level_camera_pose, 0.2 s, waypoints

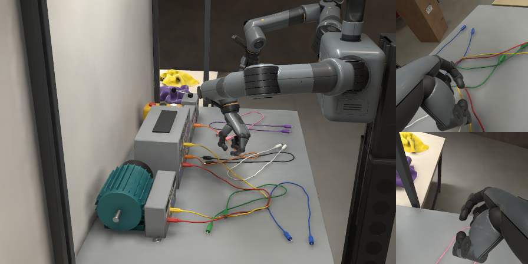R 201 644 2102, -37 93 -2, 38 17 91, 10, tips 17 28 108, 26 64 109, 6 44 75, -13 40 67. L 113 724 1478, -31 94 -13, -77 -17 61, 10, tips 17 -28 108, 26 -64 109, 6 -44 75, -13 -40 66. Base. Camera 847, 0 40 92, 100 -1 0
R550661776463593498538517591010t500500500i500500500m500500500r500500500 L528681620469594487423483561010t500500500i500500500m500500500r500500500 B500500500

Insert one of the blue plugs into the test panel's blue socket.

Rr500501499 L534684608475594477409486539010m500500499
